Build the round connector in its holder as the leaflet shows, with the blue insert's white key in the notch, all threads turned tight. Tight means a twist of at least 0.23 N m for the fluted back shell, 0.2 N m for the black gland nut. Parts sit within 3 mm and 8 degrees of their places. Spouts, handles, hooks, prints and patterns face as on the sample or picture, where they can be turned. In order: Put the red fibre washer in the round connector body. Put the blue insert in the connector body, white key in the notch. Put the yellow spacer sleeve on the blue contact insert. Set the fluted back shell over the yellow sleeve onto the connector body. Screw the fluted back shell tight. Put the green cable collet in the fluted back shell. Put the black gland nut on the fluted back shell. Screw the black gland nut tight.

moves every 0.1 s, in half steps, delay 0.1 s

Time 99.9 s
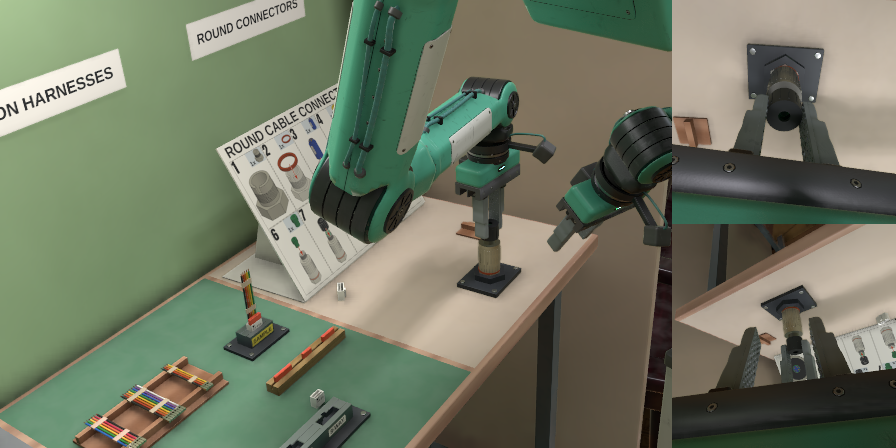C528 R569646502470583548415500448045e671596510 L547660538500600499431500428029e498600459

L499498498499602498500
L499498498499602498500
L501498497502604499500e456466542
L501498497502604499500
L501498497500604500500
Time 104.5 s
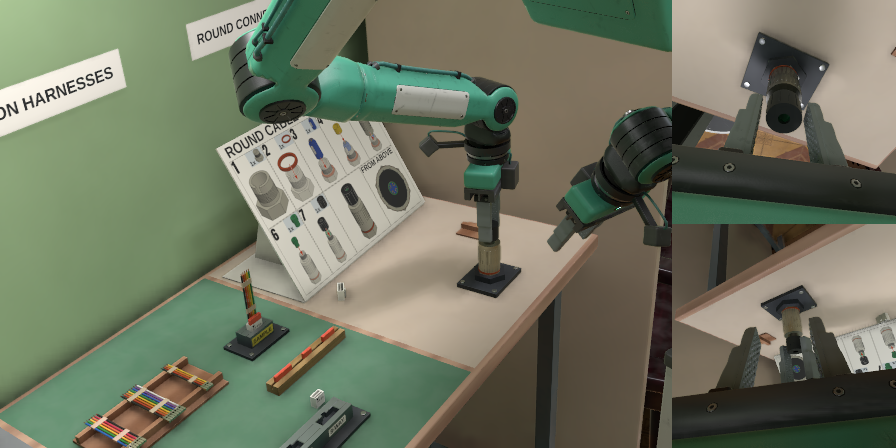C528 R569646502470583548415500448045e671597510 L548661538501600499536500593039e475573489

L502496499500498500500
L501498497500500500483
hold
hold
hold
L501500497500506500492
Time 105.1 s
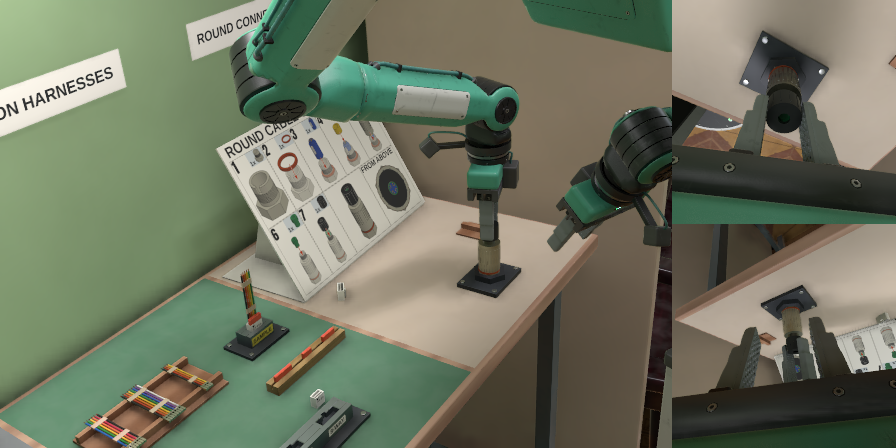C528 R569646502470583548415500448045e671597510 L548660538500600500533500595029e475573489

L501500497500538500500
L501500497500572500500
L500500500500586500500
L502498499500588500500
L501498497500590500500
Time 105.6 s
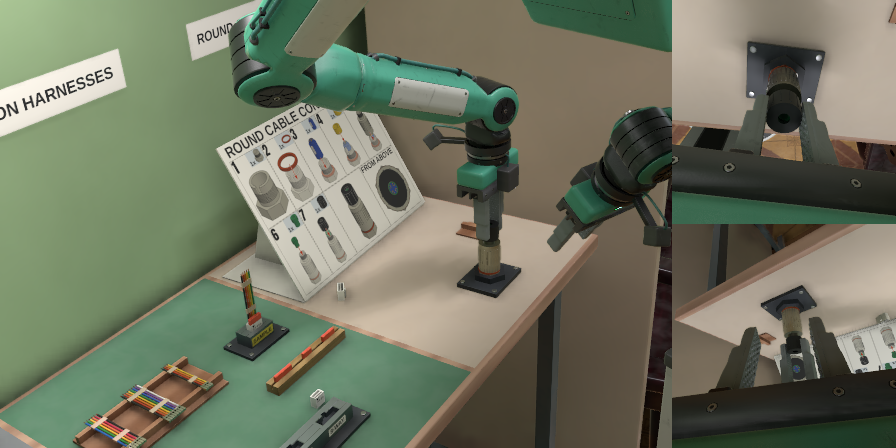C528 R569646502471583548415500448045e671597510 L548661538501600500571500571028e474568494

L501498497502590499500
L501498497502588499500
L502498499503586501500
L502498499502572499500
L502498499502552499500
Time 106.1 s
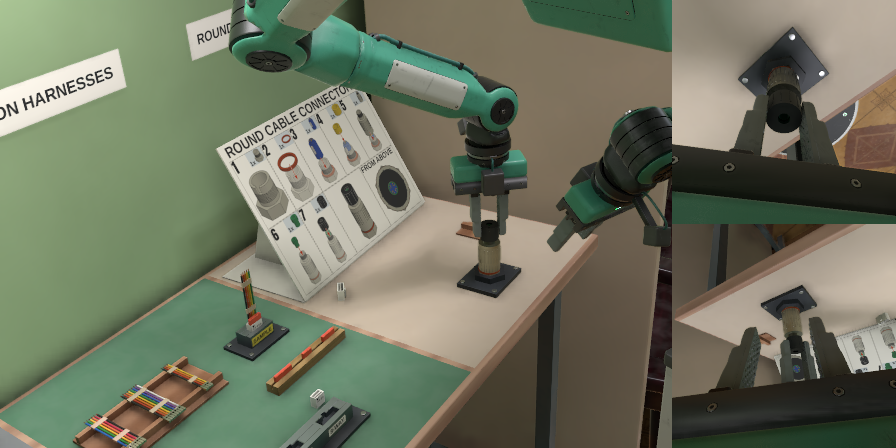C528 R569646502471583548415500448045e671597510 L548661537500600499600500494028e475560502

L502498499502528499500
hold
hold
L502498499502532499500
L502498499502560499500
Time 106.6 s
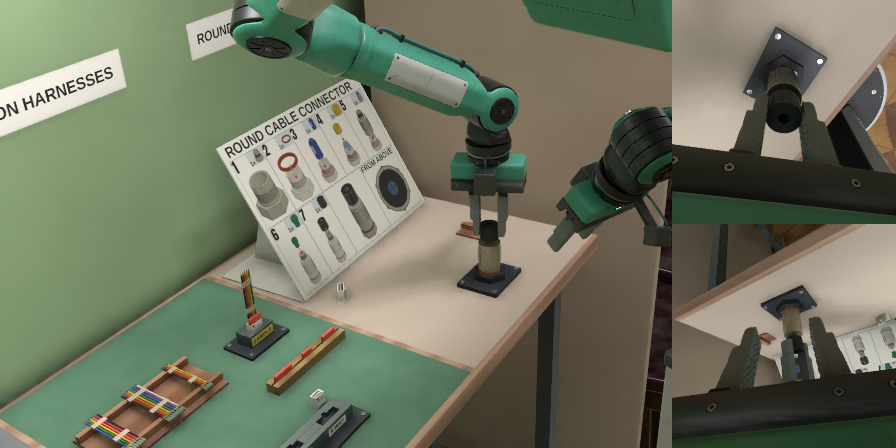C528 R569646502471583548415500448045e671597510 L548661537500600499595500470028e476557504

L502498499502544499500
Le502488508
hold
hold
L502498499502500499510
